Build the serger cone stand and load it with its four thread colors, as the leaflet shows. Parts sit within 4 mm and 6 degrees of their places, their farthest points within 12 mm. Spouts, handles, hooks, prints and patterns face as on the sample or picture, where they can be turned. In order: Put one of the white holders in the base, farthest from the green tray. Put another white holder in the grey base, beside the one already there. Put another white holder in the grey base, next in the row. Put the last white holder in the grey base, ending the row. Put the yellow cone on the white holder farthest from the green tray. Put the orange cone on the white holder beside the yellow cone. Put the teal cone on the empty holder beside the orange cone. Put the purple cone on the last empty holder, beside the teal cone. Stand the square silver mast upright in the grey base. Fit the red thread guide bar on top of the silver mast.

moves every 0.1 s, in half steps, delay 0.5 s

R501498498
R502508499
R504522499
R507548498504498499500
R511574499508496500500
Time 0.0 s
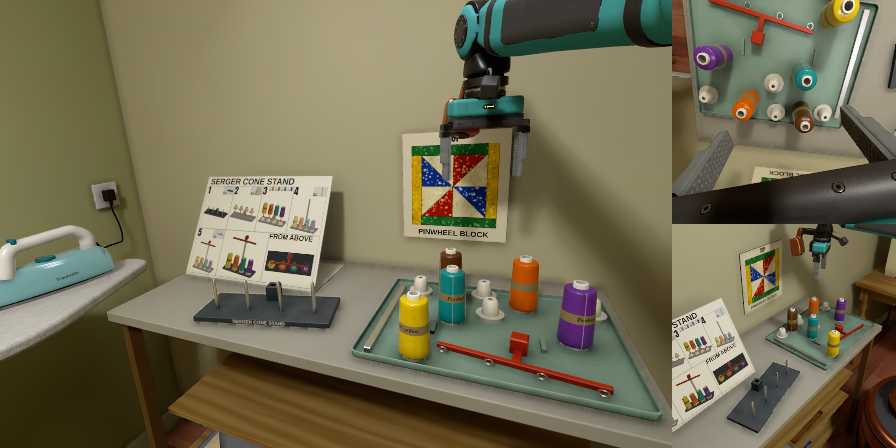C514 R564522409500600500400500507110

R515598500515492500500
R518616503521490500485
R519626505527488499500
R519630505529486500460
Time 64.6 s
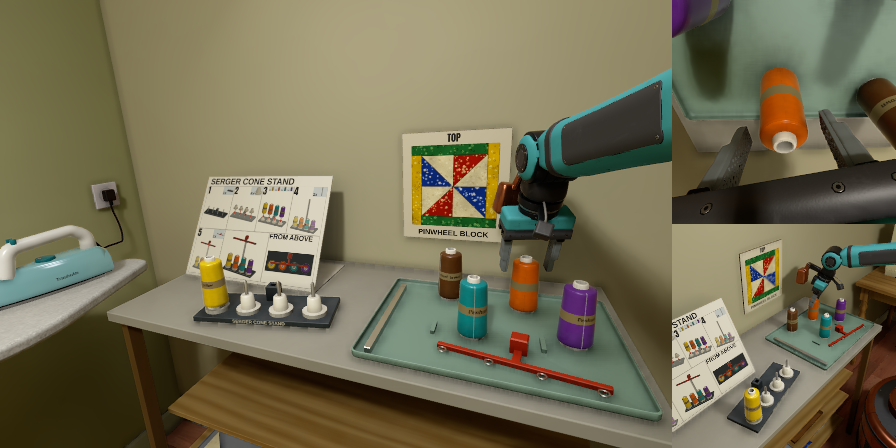C514 R591570417505595530401500516070

R501498498500500500467
hold
hold
hold
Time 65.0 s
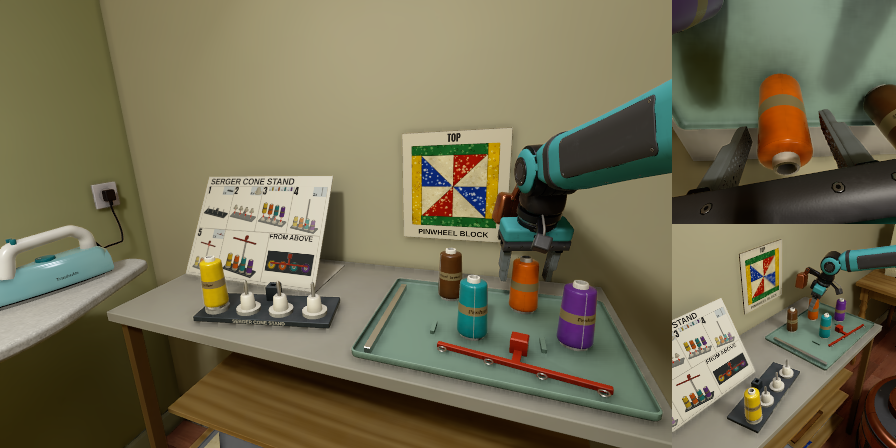C514 R591575417505595530401500516070

hold
hold
R498482499
R498462499
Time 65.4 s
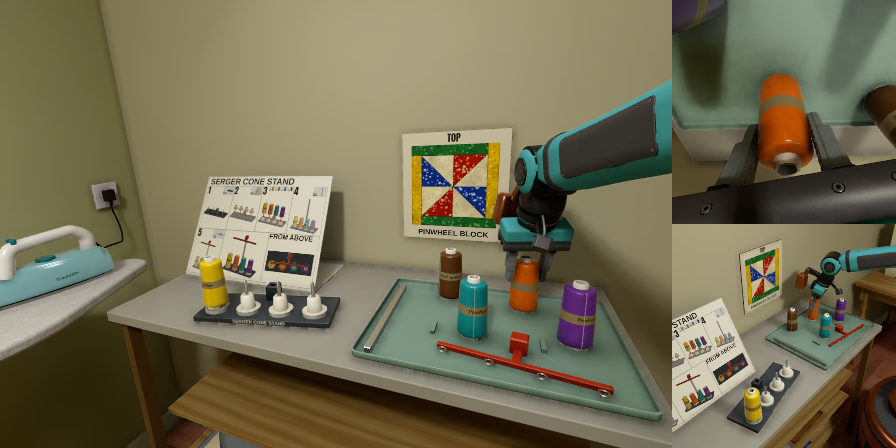C514 R591575417505595530401500516047

R494430498
R485404500500498500500
R465386500500496500500
R441382502500494500500
R413394505500490500500
R392410507500488500500
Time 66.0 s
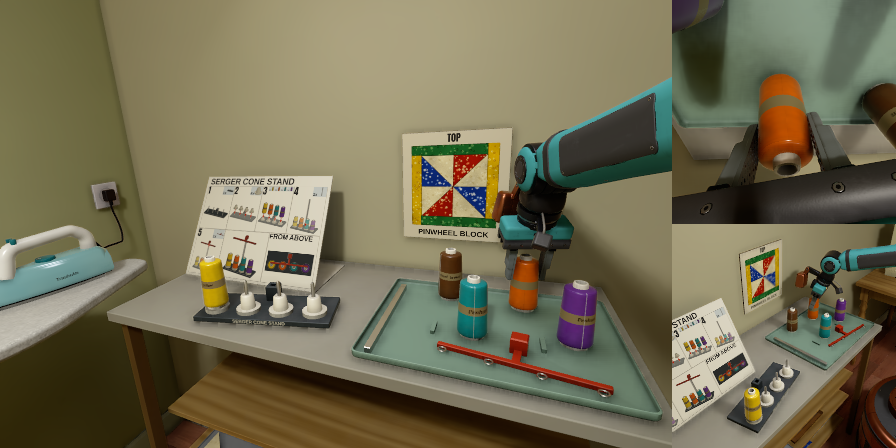C514 R591572417505595530401500516047

R375434508500484500500
R364452509499482502500
R360470510501482502500
R356484509501480502500
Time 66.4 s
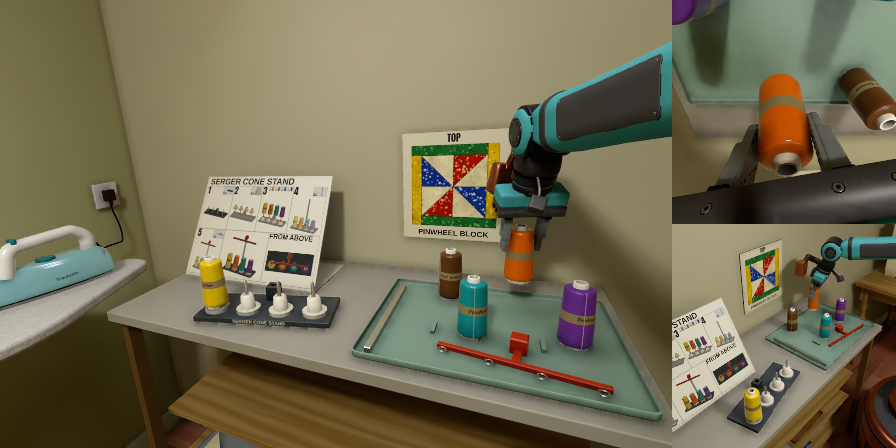C514 R586557418505595530401500515047

R356492509501480502500
R354496509499480502500
R354498509499480502500
R354498510499480502500
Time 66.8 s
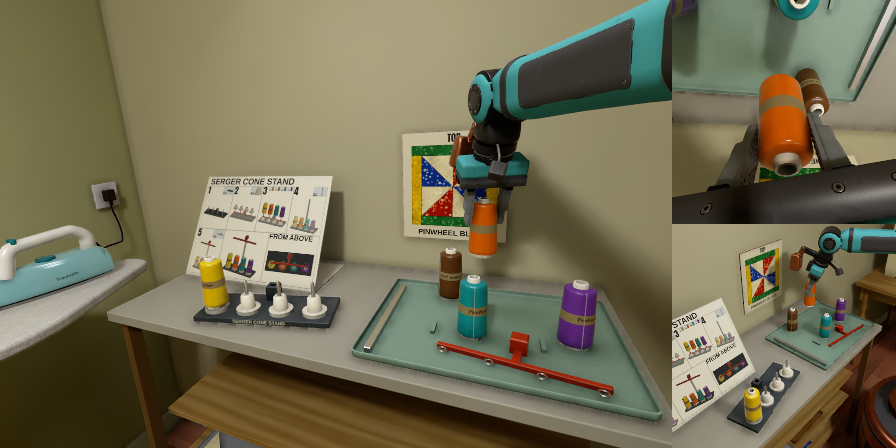C514 R567544419503595530400501507047

R356500511499478502500
R356500511499478502500
R356500509499478502500
R354500509501480502500
